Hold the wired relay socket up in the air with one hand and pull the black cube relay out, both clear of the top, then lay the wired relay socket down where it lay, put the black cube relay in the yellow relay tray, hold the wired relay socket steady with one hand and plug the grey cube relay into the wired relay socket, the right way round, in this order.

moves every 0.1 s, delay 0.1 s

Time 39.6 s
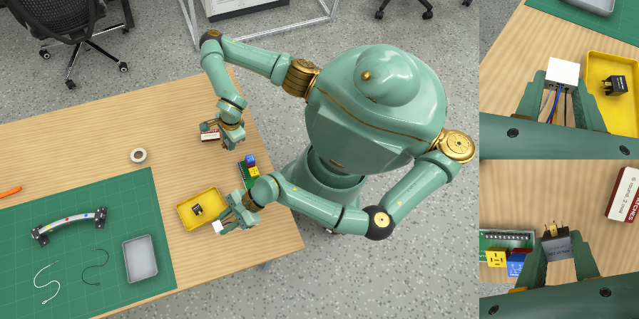C565 R490738378493600495443500582027e477695450 L484738307431564466456500590031e589706301

R502486493501482500500 L508481506500509499500e509489489
R502487492500482501500 L509481507500509500500
R502489489500482501500 L509482506501510500500
R503490488500482500500e498489489 L510482506500510500500
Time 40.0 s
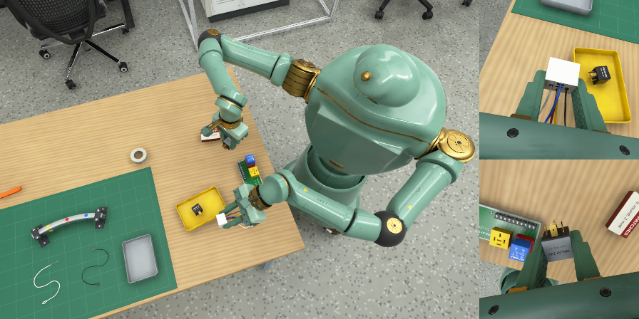C565 R490733374494600493423500564027e476692448 L487730310427564476469500595031e594701296

R503491486500482500500 L512484506500509500500
R503492485500482500500 L514486505500509500500
R503493484500482500500 L515488504500510500500
R503494483499483500500 L516489503500510500500
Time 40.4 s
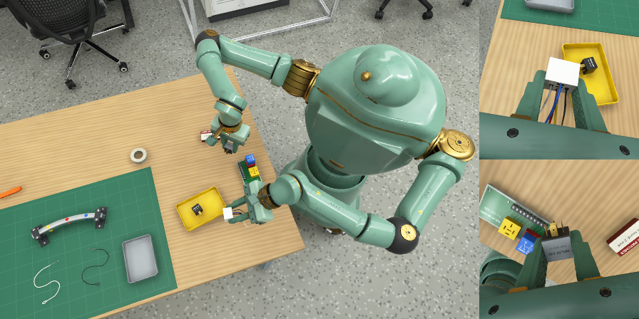C565 R492729367497600492407500537027e475687440 L494723312424564488485500599031e601698290

R503494482499483500500 L518490503501509500500
R504494482500482500500 L519492502501509499500
R504494482500482501500 L520493501500510499500
R503494483500482501500 L521493501500510500500
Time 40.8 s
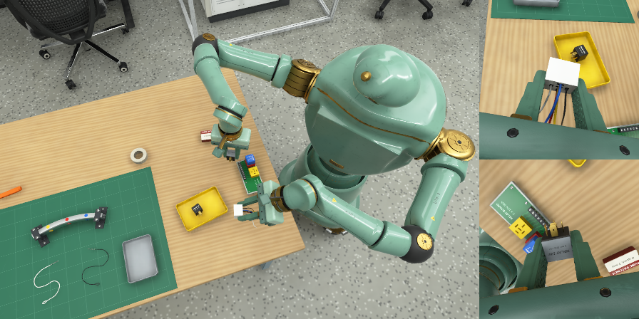C565 R493727360499600492401500514027e474685434 L500720313423564498497500600031e607698286

R503494483499482500500 L522494501500509500500
R503494483499482500500 L522494501500509500500
R503494483500482500500 L521495501500510499500
R504494483500482500500 L521495501500510499500
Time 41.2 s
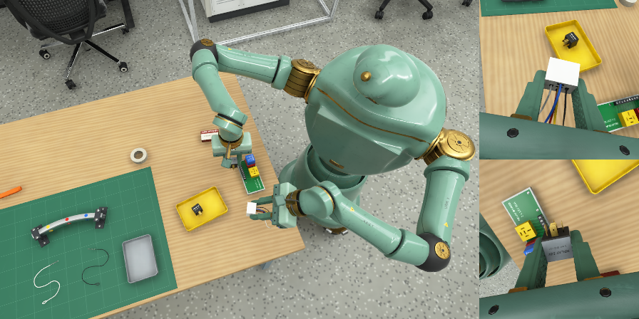C565 R494724353501600491401500487027e473683427 L510717313423564508511500599031e615698281

R504494483500482501500 L521494501501509500500
R503494483500482501500 L522494502501509500500
R503494482500482500500 L520495501500509500500
R503494483499483500500 L515496501500507499500
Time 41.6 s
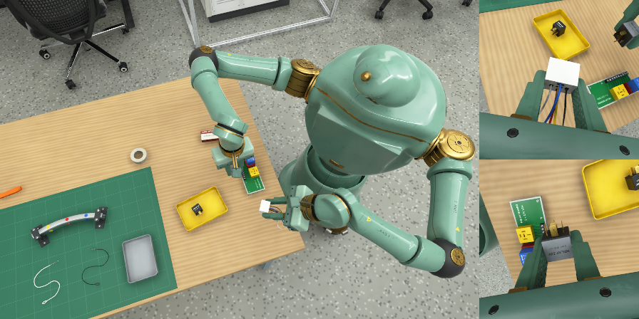C565 R495722345503600493408500460027e473681418 L519715314425564519525500597031e624699277

R503494483499483500500 L509497501500504499500
R503494483500482500500 L504498501500502500500
R503495483500482500500
R503494483499482501500
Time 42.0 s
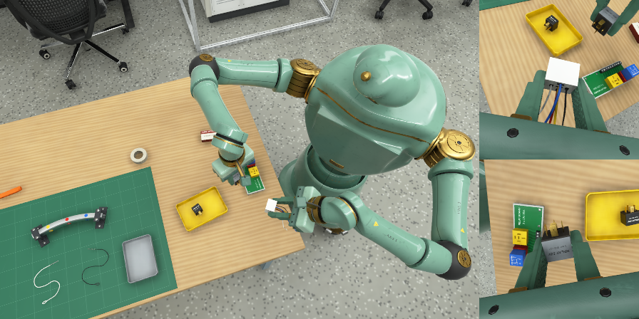C565 R497720337506600494422501437027e473681409 L522714314427564524531500595031e627700276

R503494483499482501500
R503494483500482500500
R504494483500483500500
R506494482500483500500
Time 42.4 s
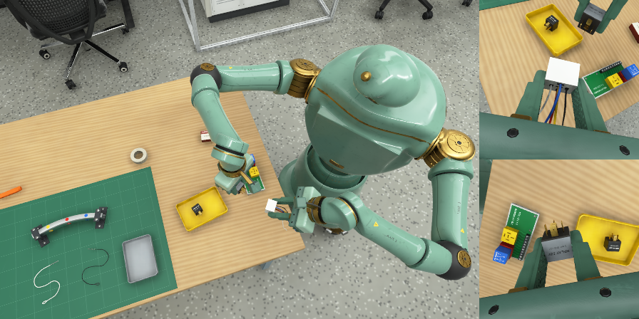C565 R498717329508600496442501418027e475681401 L522714314427564524530500595031e627700276

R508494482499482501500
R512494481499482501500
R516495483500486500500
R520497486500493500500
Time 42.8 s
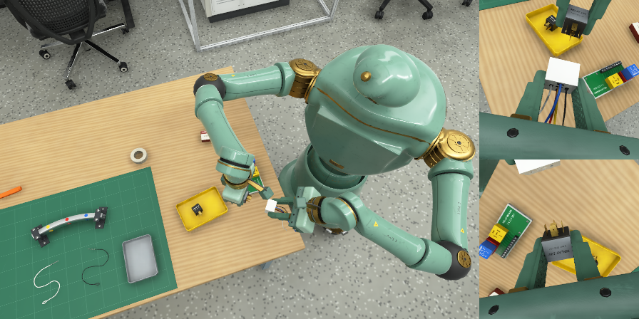C565 R502715321508600497466500406027e478680391 L522714314427564524530500595031e627700276

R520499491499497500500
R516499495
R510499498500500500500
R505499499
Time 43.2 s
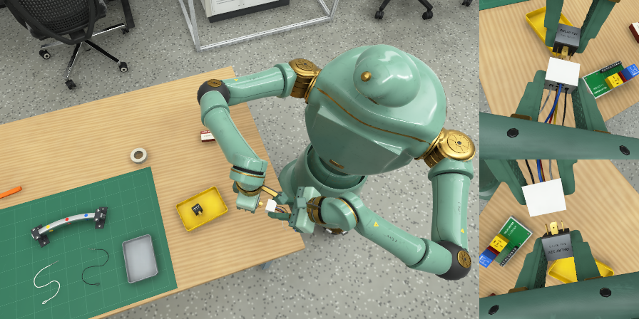C565 R510715318508600497470500405027e482679385 L522714314427564524531500595031e627700276

hold
hold
hold
R501500501498500495500
R502500501497500490500
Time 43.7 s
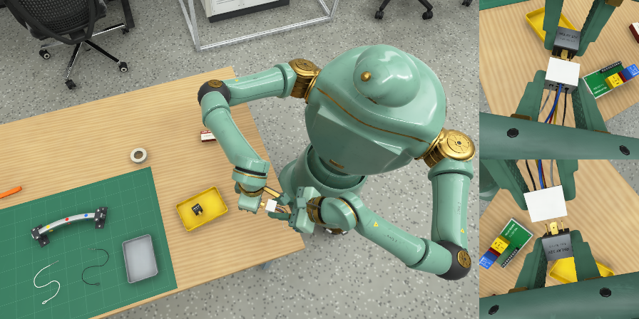C565 R510715317508600497470500405027e482679384 L522714314427564524531500595031e627700276

R502500500496501488500
R503500500496501489500
R503499500497501493500
hold
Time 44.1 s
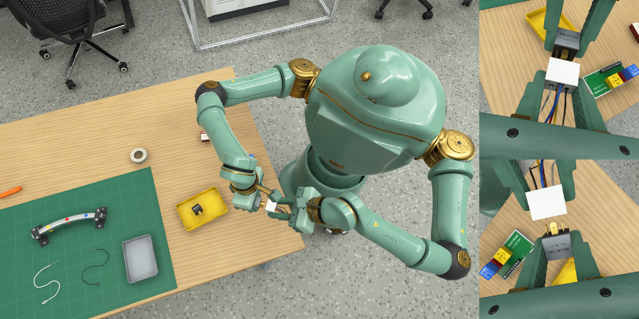C565 R511715317525597492469500405027e478685388 L522714314427564524531500595031e627700276

hold
R502500500501500500500
R504500500
R505499499
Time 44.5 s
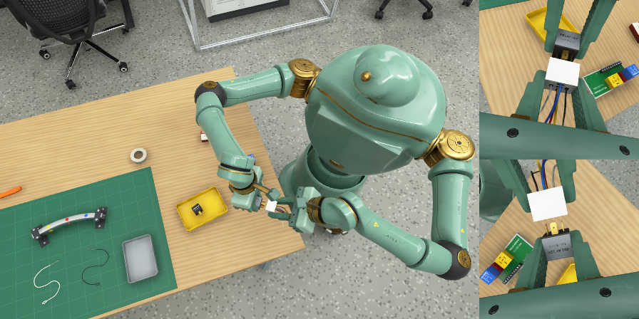C565 R512715317526596492469500405027e478685388 L522714314427564524530500595031e627700276

R504499499
R504499499 L499499501
R505499499500500499500 L498499501
L498499502
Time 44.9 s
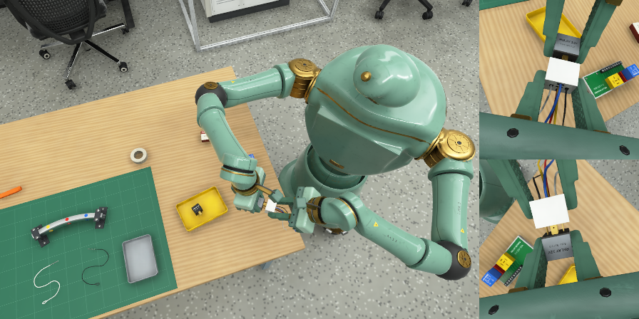C565 R513715317526596492468501405027e479684387 L522714314427564524530500595031e627700276

hold
R504500500
hold
R504500500500499499500
R505500499500496499500 L497499502
R506500499500494499500 L496499503
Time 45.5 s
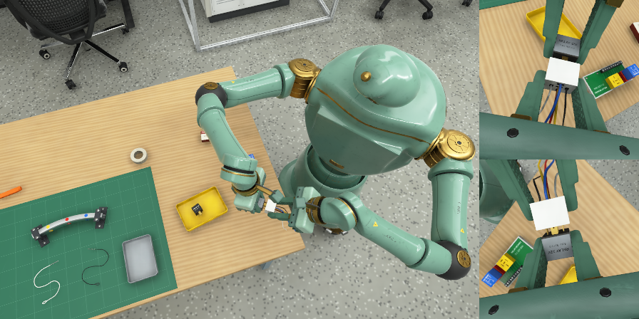C565 R513715316526596493469501405027e479685386 L522714314427564523530500595031e627700276

R507500500500502499500
R507500501500510498500 L496499502
R506499500500502498500
R506499499500491499500
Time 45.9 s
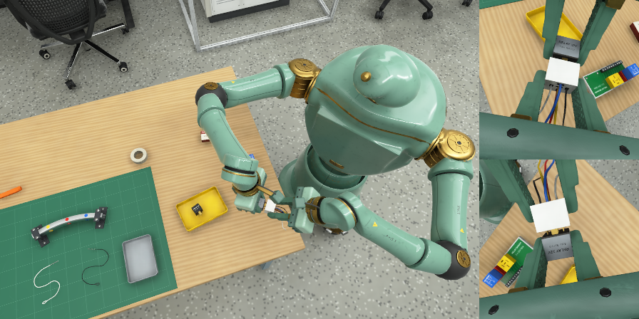C565 R514715316526596492465501406027e479684387 L522714314427565524531500595031e626700276

R507500499500497499500
R507500501499508498500
R506499501499502498500
R506499499500491498500
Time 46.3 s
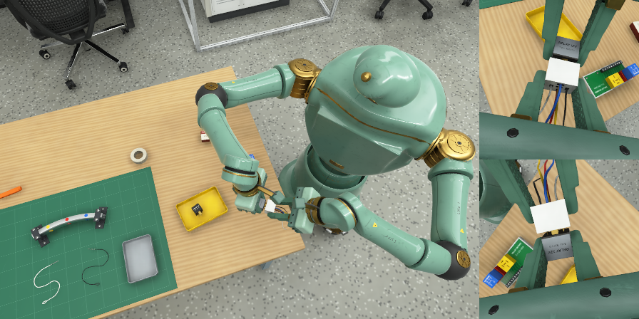C565 R514715316525596492465501406027e479684387 L522714314427565524531500595031e626700276

R507500498500497499500
R508500500500507499500
R507499501500501498500
R506499499500490498500
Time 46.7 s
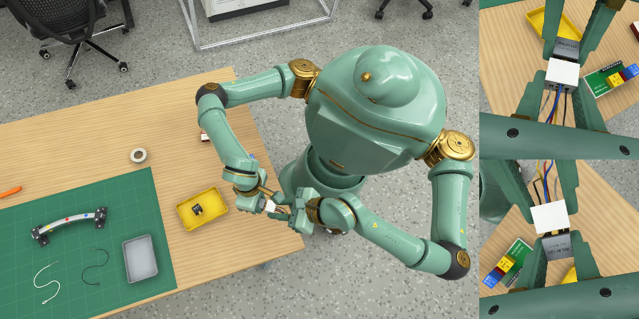C565 R514715316525596492466501406027e479684387 L522714314428565524531500595031e627700276

R506500498500490498500
hold
hold
hold
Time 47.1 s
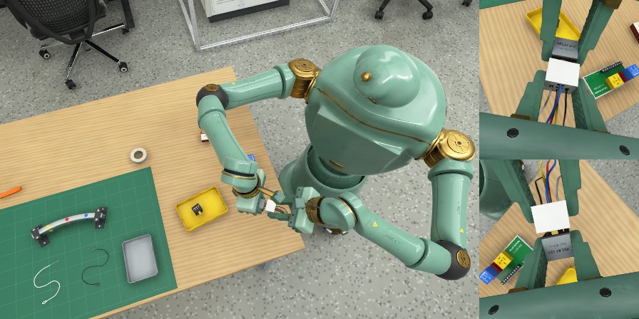C565 R514715316526596494474501404027e480685385 L522714314427565523530499595031e626700276

hold
R508500500500506498500
R508500501500511498500
R508499500500502498500
